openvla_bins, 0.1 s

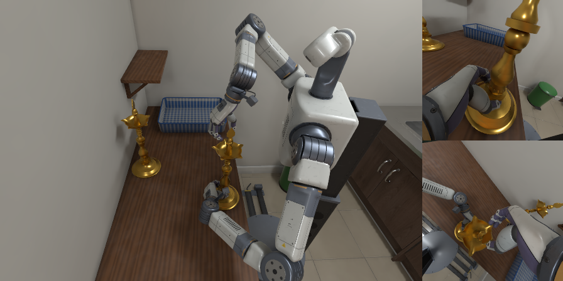R 56 -25 848, 23 68 69, -92 38 -7, 37, tips 10 21 124, 23 73 125, 7 74 125, -10 40 66, -22 39 59. L 58 239 1072, 59 20 79, 54 63 -56, 40, tips 15 -20 124, 23 -79 125, 7 -72 125, -10 -43 56, -22 -42 51. Base. Camera 1721, 4 -76 -64

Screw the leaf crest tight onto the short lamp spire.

127 130 126 128 128 128 108 129 127 128 128 128 128 128 128 128 128 128 128 128 128 128 128 128 128 128 128 128 68 128 128 128 128 128 128 128 128 128 128 128 128 128 128 128 128 128 128
